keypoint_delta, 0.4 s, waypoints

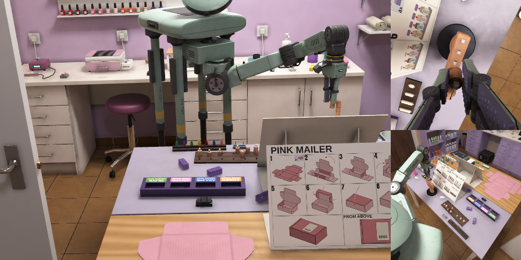R 504 580 1693, 0 100 0, -31 0 95, 16. Base. Camera 830, -1 38 93, 100 4 0

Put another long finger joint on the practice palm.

R499503500496500514506500483 B500500500
